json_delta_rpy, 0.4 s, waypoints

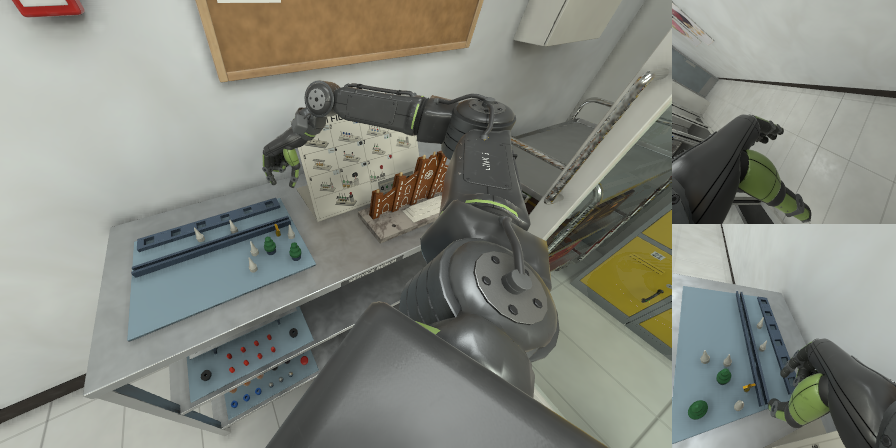R 497 -396 183, -7 15 -99, 91 41 0, 20, tips 15 22 124, 15 72 126, 6 43 74, -10 40 66, -21 39 60. L 269 482 256, 1 1 -100, -85 -53 -1, 96, tips 15 12 123, 21 -106 124, 4 -106 125, -13 -107 122, -28 -104 102. Base. Head -52 46. Camera 70 -64 565, 43 -55 -72, -79 -61 0

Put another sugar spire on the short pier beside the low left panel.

{"right": {"position": {"x": 100.6, "y": 91.4, "z": -34.8}, "rotation": {"roll": -0.2, "pitch": -0.2, "yaw": 20.5}, "grip": 0.20, "thumb": {"thumb_x": -0.1, "thumb_y": 0.1, "thumb_z": 0.0}, "index": {"index_x": -0.1, "index_y": -0.6, "index_z": -0.1}, "middle": {"middle_x": -0.1, "middle_y": 0.2, "middle_z": 0.3}, "ring": {"ring_x": 0.0, "ring_y": 0.1, "ring_z": -0.2}, "little": {"little_x": 0.1, "little_y": 0.2, "little_z": 0.1}}, "left": {"position": {"x": 0.4, "y": 0.3, "z": -0.4}}, "base": {"forward": 0.2, "left": -0.1, "turn_left": 0.0}}
